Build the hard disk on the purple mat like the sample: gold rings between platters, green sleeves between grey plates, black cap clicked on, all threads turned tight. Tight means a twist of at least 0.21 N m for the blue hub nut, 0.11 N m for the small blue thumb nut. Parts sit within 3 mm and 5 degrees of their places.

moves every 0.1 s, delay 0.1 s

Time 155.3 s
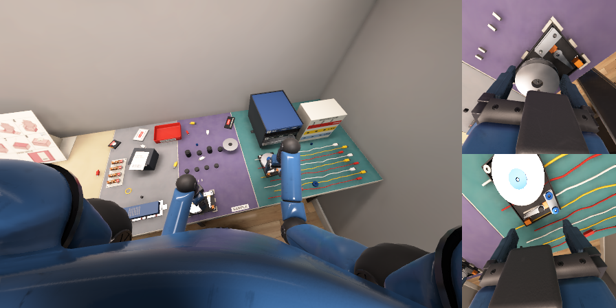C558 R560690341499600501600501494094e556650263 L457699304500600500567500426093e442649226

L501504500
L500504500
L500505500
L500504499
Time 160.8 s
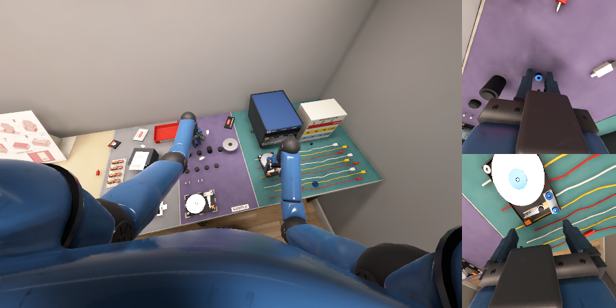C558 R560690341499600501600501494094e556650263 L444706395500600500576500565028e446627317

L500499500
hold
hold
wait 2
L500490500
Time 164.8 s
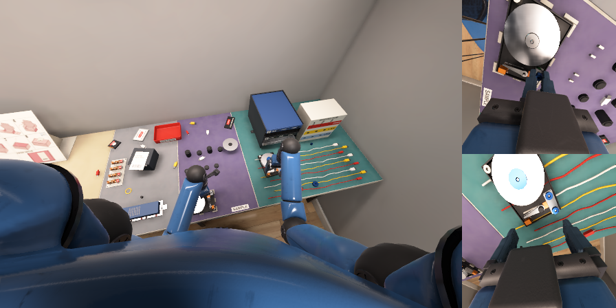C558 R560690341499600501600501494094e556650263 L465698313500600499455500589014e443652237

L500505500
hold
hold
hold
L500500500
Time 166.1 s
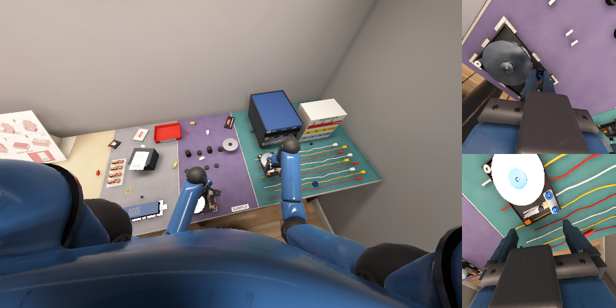C558 R560690341499600501600501494094e556650263 L465700313499600500569500572014e442652237

L500500501500558500500
L500500501500558500500
L500500501500558500500
L500500501500558500500
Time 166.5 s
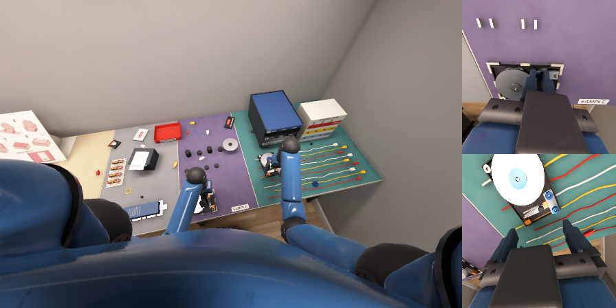C558 R560690341499600501600501494094e556650263 L465700313500600501598500483014e442652236

L501500501500558500500
L501500501500557500500
L500500501500557500500
L500500501500558500500
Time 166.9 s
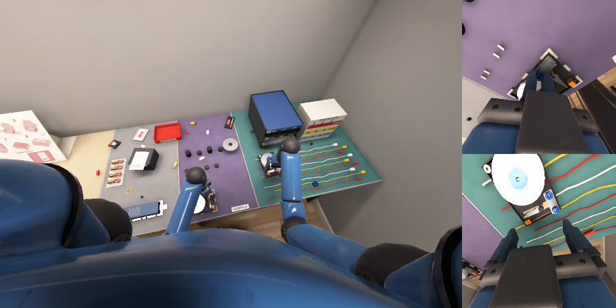C558 R560690341500600501600501494094e556650263 L465700313500600501559500420014e443652236

L500500501500558500500
L501500500500558500500
L501500500500558500500
L500500500500558500500
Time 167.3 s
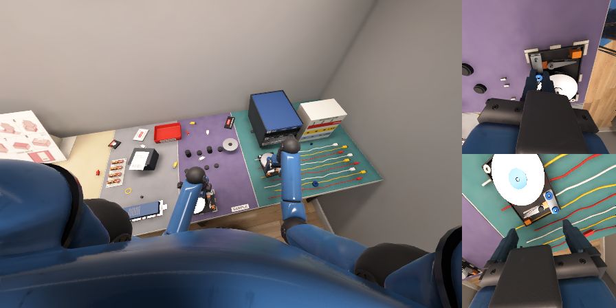C558 R560690341500600501600501494094e556650263 L465700312501600500466500406014e443652236

L500500500500558500500
L500500500500558500500
L500500500500558500500
L500500500500558500500
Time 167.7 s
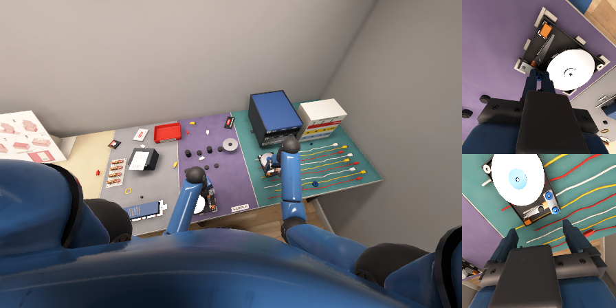C558 R560690341499600501600501494094e556650263 L465700313500600500410500456014e443652237

L500500500500545500510
L500500500500521500505
L500500500500505500500
hold
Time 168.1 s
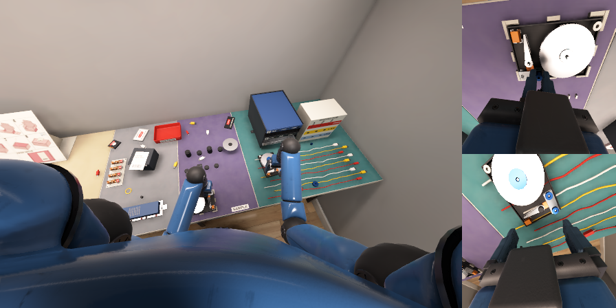C558 R560690341499600501600501494094e556650263 L465700313500600500400500506020e443652237

hold
hold
L500499500500487500500
L500499500500465500500
L500500500500450500500
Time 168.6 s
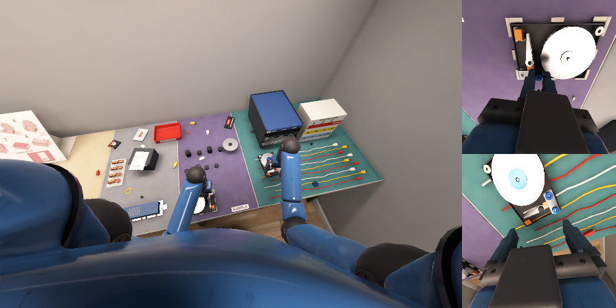C558 R560690341499600501600501494094e556650263 L465700313500600500400500491019e443652237

L500500500500445500500
L500500500500444500500
L500500500500444500500
L500500500500444500500
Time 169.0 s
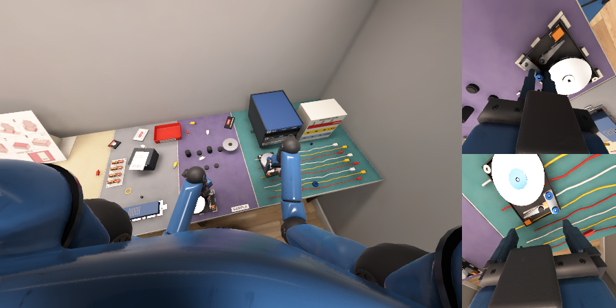C558 R560690341499600501600501494094e556650263 L465700313501600500439500421019e443652237

L500500500500444500500
L500499500500444500500
L500499500500444500500
L500500500500444500500
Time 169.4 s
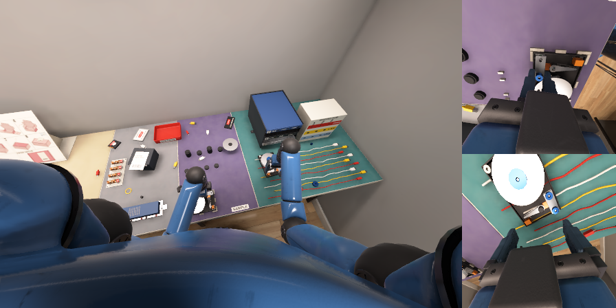C558 R560690341499600501600501494094e556650263 L465700313500600500519500402019e443652236

L500500500500444500500
L500500499500444500500
L500500499500444500500
L500500500500444500500
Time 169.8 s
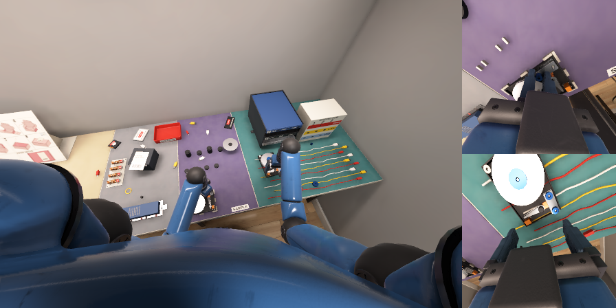C558 R560690341499600501600501494094e556650263 L465700313500600501586501449019e442652236

L500499500500444500500
L500499500500444500500
L500500500500444500500
L500500500500444500500
